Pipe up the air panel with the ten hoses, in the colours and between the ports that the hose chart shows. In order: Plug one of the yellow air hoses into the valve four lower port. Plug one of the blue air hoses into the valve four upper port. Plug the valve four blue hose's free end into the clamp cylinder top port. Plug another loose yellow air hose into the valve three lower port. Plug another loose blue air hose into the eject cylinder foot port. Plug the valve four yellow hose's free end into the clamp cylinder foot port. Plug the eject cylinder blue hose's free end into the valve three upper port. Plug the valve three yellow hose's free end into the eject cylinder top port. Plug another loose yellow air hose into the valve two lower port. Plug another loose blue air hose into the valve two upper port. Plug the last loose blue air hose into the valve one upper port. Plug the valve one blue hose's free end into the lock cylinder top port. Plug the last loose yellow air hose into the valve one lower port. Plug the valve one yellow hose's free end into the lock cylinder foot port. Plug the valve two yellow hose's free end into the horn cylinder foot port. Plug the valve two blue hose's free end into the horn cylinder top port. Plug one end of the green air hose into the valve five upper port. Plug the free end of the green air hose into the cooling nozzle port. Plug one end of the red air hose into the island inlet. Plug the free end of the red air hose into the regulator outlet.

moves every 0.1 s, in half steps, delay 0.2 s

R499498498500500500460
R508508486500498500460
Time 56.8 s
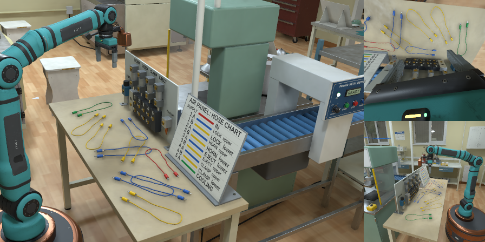C526 R411652705500600500426500567110

R519526468498498501460
R537552444495492505460
R550578425492486508467
R560598413487478511500
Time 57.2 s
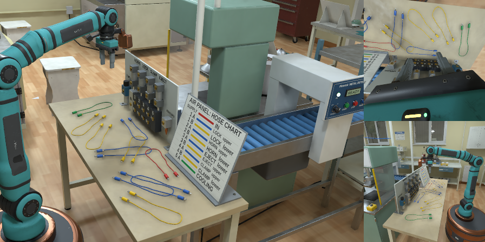C526 R414656701499600499425500566039

R561608409482476512500
R561614409480472513500
R561616409478472512500
R561616407478470511500
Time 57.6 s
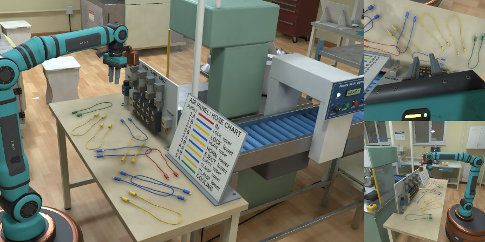C526 R424675686493599489417500555027

R561616409478470511500
R561616409477470508500
R563618410475470508500
R561618409475472508500
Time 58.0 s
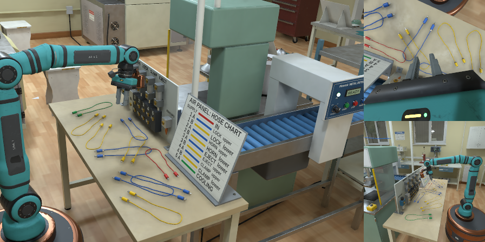C526 R435696670489596475408499539027

R560618411476472506500
R557614416478474504500
R550606425481476503500
R540590441485482502500
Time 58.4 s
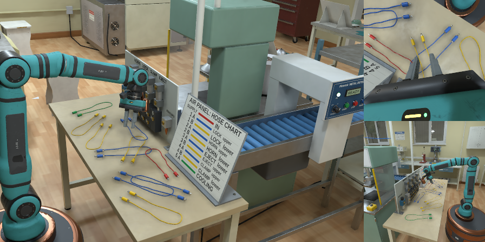C526 R446716655490591460403500524027

R526574458489488501500
R513548475
R503524488
hold
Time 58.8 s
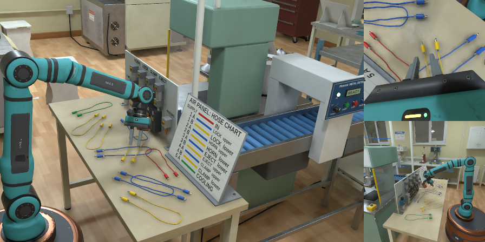C526 R451731646492588453401499515027

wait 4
R498496499
hold
hold
hold
R496508486
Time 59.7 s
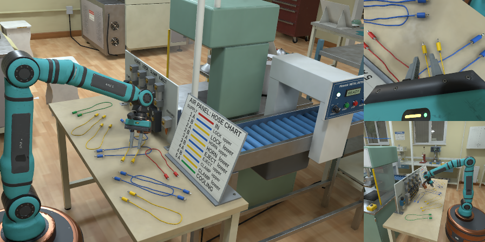C526 R451731646492588452401500515027

R494520471
R491534460499498498500
R490540462
R492542471
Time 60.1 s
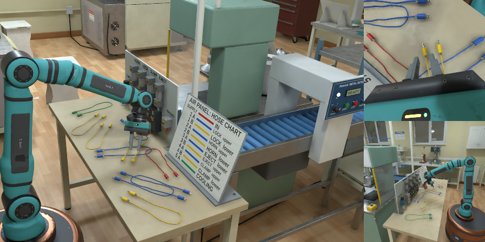C526 R451735642493588452401500515027

R495540480
R498532493
R499522504
R500510508
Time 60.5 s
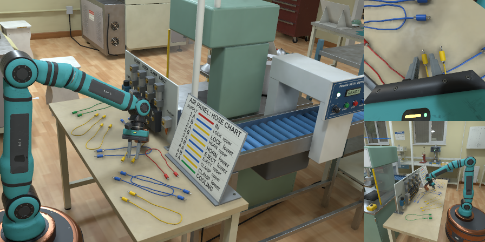C526 R450742638493587452401500514027

hold
hold
R498498499500500500474
hold
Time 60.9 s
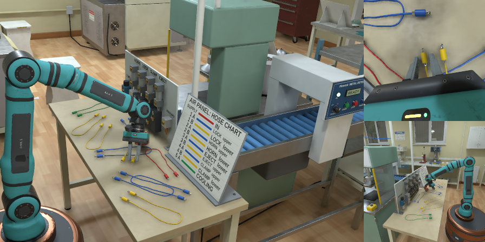C526 R450744639494587452401501514027

hold
hold
hold
hold
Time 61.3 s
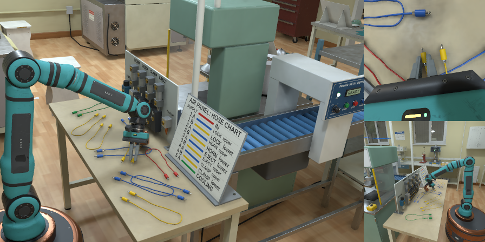C526 R450744639493587452401501514012

R496474505500492500500
R496448513500480500500
R494422538500456500500
R493416562500434500500
R492422587500414500500
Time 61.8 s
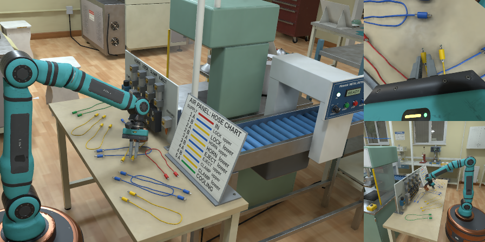C526 R450737641499587451400500503012

R491434599500404500500
R491452607500398500500
R489468613501396498500
R488484615501394498500
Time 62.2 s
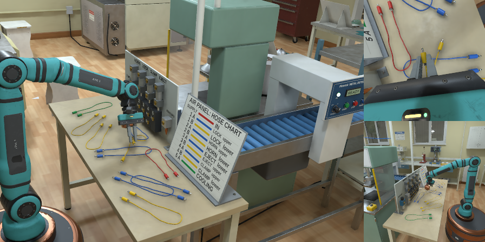C526 R448725658524587457413500451012

R488492617502394501500
R490500618502394501500
R492504618502392501500
R492510618502392501500
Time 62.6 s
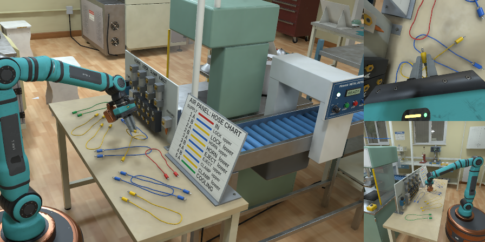C526 R447723678545587480459500409012

R493516614502394501500
R499526606502402501500
R506534591502416499500
R518534568502438499500
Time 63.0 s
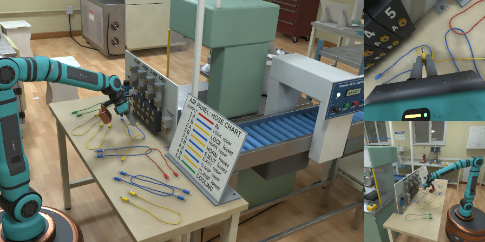C526 R446726698548587510522499402012

R524528546502460501500
R522516525502480501500
R512506510
hold
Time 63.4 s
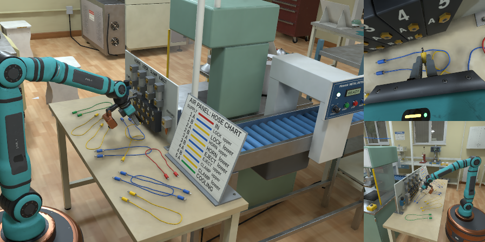C526 R449731708543587524550500413012

hold
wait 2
R506500502
R513500506
R518500509
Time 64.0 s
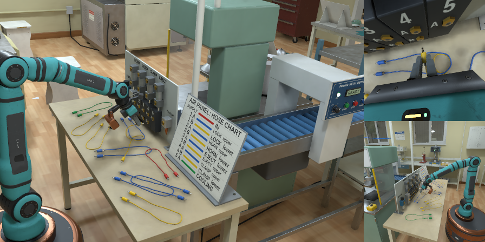C526 R450731708543587525550500413012

R520498512
R518498509
R516498509501500498500
R516500509
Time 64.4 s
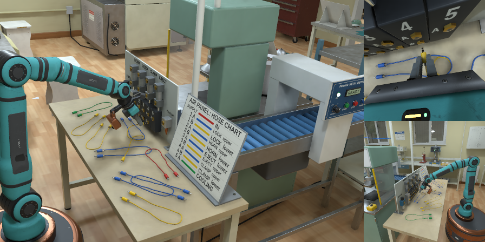C526 R453732710543587525550500413012

R516500509503500497500
R518500509504500495500
R522502510
R525502513504500493500
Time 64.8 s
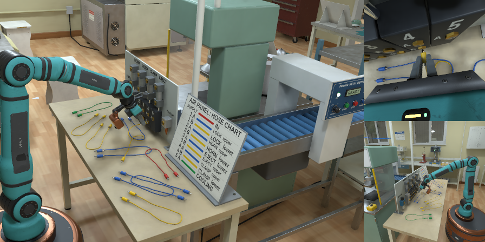C526 R455732712543586525550500414012

R529504516504500493500
R525506513
R518504509
R509502505502498499500
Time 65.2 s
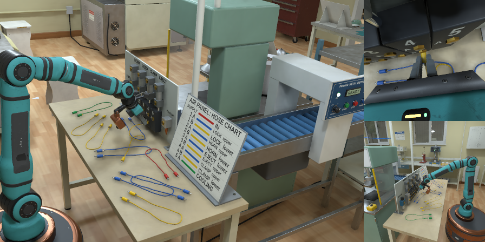C526 R457732713544586526550500413012

R499498498499500502500
R495496496499500504500
R493496494
hold
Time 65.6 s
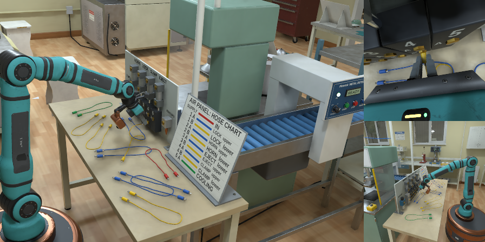C526 R457732713543587525550500414012

hold
R499496498500500500500 B500500500
hold
hold
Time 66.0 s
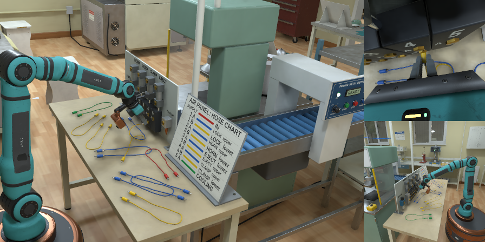C526 R457732713543587525550501414012

hold
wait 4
R499498498500500500510
R499498498500500500508
hold
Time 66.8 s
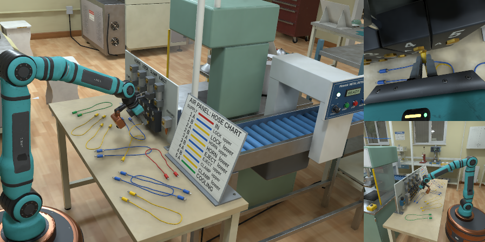C526 R457732713542587525551501414012

hold
hold
R484488491500502500500
R463476477498504499500
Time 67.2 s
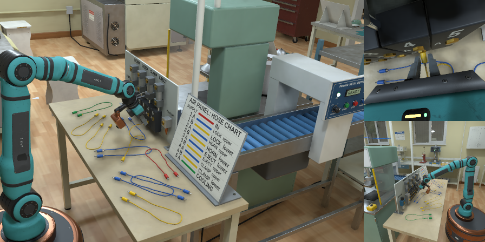C526 R457732712542587525551501414020

R439466466498516499500
R428464461498536499514
R426470467498558499500
R433478473498576501500
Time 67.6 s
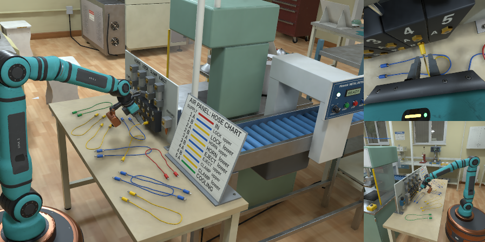C526 R449727708544587521543500410031

R436486478498588501500
R438490483497600503500
R440492485497606503500
R442494486497610503500
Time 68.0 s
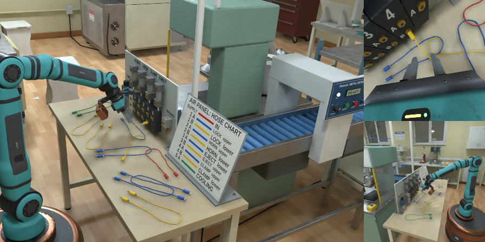C526 R437725704548588496495499400034

R444496486497612503500
R443498488499612504500
R446498491501612504500
R448498492501612504500
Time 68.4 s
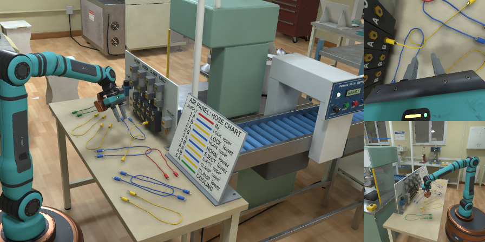C526 R427724702534588467434498425034

R450498492501612504500
R452498493501612504500
R454498493501610502500
R455498496503610503500
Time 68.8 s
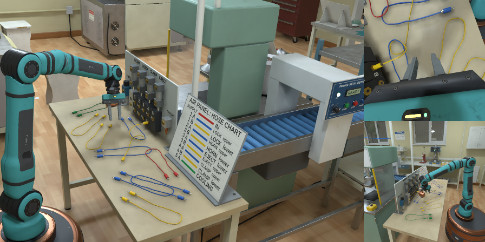C526 R419724701505589455402497482034

R459496497504610501500
R465494500504612501500
R470494504502612501500
R479494509502610501500
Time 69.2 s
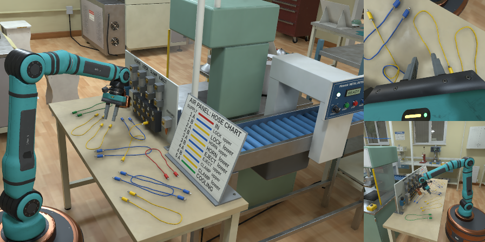C526 R411724700476590464412496547034

R488494513502610501500
R498494520502610501500
R509492527502610501500
R519492535501610502500
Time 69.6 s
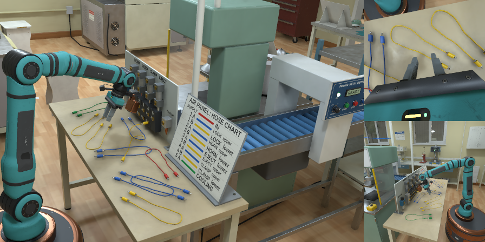C526 R409723703459590487460495592034

R530492540501610502500
R539492546501610502500
R550490551504610501500
R555492555504610501500
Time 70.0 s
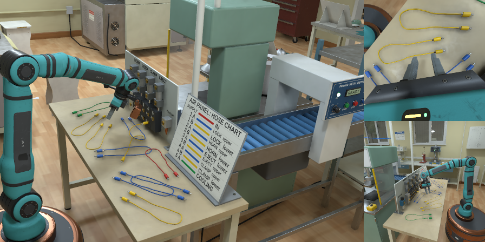C526 R414722710459590516526494596034

R560494559504610501500
R561496563504608501500
R560500567504608499500
R557506570505606497500
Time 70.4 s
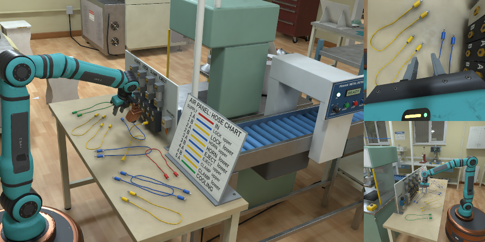C526 R424721720477589540580494560034

R547516569505598497500
R530530569505582497500
R512540560503560497500
R493546546501536498500
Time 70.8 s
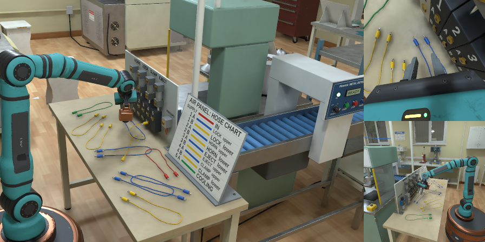C526 R433724732504588548600492505034

R486536529501518498500
R488520513
hold
hold
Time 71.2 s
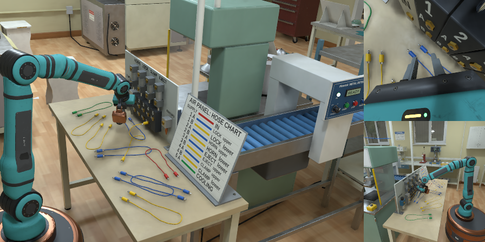C526 R432731738513587547599491488034

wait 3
R501498498
hold
hold
R503508503
R506520510500498500500
R508534517
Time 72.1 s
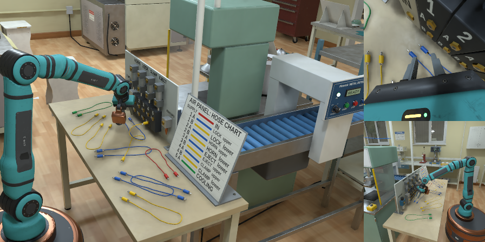C526 R432731738513587547599491488034

R509540521
R509542521500498500500
R509538521
R506532516
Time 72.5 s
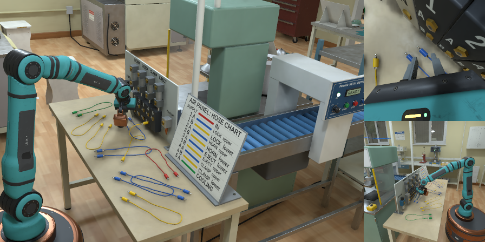C526 R434738742513587547599491489034

R503520511
R496510505501500502500
R491504504503502505500
R485500500502504509500
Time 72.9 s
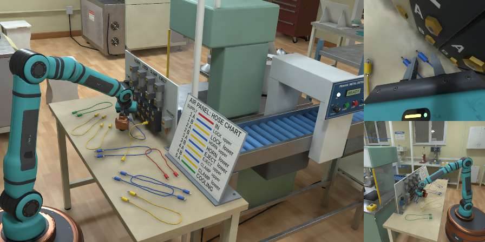C526 R434743744512587547599492490034

R483500501501504511494
R483500501501504511500
R485500500502504509500
R490500499500502506500
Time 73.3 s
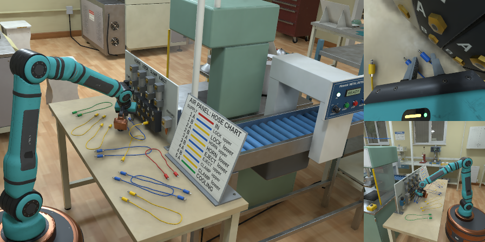C526 R432744745508588548599497487028

R494498498
hold
hold
hold
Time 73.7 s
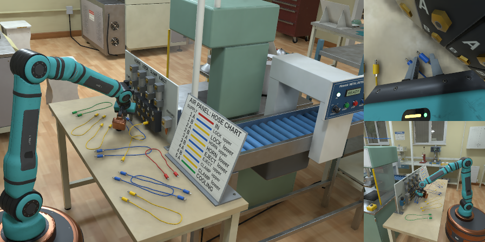C526 R431744745506588548599500486028

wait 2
R495498496502492501500
R490498493502482499500
R486496490502466499500
R485496487500456500500
